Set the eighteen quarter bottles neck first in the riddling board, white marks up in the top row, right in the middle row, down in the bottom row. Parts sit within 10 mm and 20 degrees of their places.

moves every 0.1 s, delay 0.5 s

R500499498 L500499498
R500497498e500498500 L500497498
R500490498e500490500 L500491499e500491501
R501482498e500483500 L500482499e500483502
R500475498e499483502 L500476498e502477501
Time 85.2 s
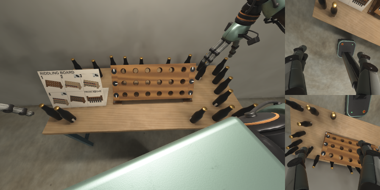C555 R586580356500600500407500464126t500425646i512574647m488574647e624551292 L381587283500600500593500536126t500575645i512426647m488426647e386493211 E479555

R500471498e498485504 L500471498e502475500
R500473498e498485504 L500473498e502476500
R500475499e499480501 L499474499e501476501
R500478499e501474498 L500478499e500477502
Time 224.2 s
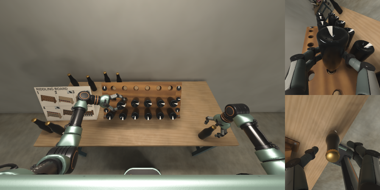C552 R613681316499600500550500414074t500454645i512545647m488545647e611614237 L461660356587547517471574439047t500532645i512468647m488467647e419624268 E500552

Rt500508498i500495498m500495498 Lt500475492i500522494m500522494
Rt500520493i500486495m500486495 L498497499t500491499i500508499m500508499
R499498499t500532487i500477492m500477492 L495496499t500501500i500499500m500499500
R498487498t500531487i500477493 L487492497t500501500i500498500m500498500
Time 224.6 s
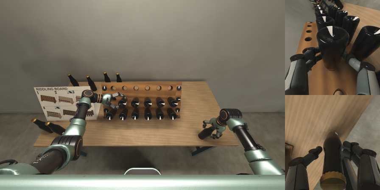C552 R613689316500600500551500414048t500467645i512532647m488532647e607617237 L461666362587547517471574439047t500532645i512468647m488467647e421621275 E500552

R495474498500498502500t500533487i500474492m500474492 L477486495t500502499i500496500m500496500
R480463501500493508500 L470480493498499499500t500502499i500496500m500495500
R464460502499488514500t500532487 L469477494495496498500t500511500i500489500m500489500
R452460503500484519500i500473492 L475474500490492497500
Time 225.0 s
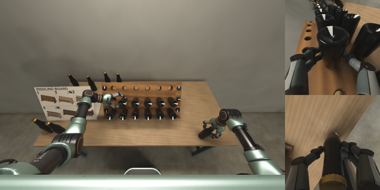C552 R613689317500600500551500414043t500470645i512530646m488529646e607617238 L461666363587547517471574439049t500533645i512468647m488467647e421621276 E500552

R447463503501481522500 L485471505485489495500
R445464503504479524500 L495469507481486492500t500503500
R444464503506479525500 L503470507479485490500
R444462504509480525500 L509472506477484488500
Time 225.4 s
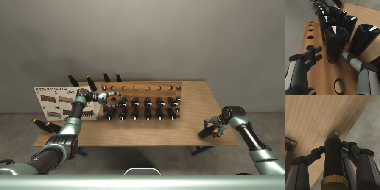C552 R607679317492600499556504418041t500471645i512530646m488530646e612612238 L451659362586547517473573438056t500537645i512464647m488463647e413620273 E500552

R445462506512482524500 L514473505475484486500
R446462512516485523500 L518475504474485484500
R446462518519487523500 L521475504473485482500
R450463523522490521500 L522477504472486481500
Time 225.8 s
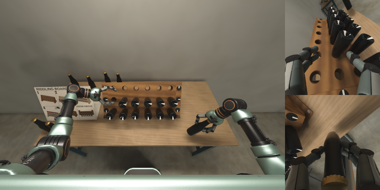C552 R582662318458591496573531440041t500472645i512530646m488530647e612612241 L447646365587543523494555416073t500546645i512455647m488455647e409619272 E500552

R452463526525494519500 L523476503471488480500
R455464529526498517500 L524476502471489480500
R458465531526500516500 L524476501471490480500
R461465532526503514500 L523477500472491480500
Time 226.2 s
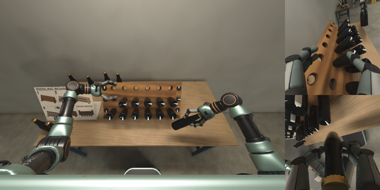C552 R561648322435576499571560463041t500472645i512530646m488530647e607616245 L453636367590535527520524405074t500546645i512455647m488455647e411620272 E500552

R463466533526507513500 L523476501472492479500
R465466533526509513500 L523475500472494479500
R468465532525511512500 L523475500471495478500
R471464531523513511500 L522475499472496478500
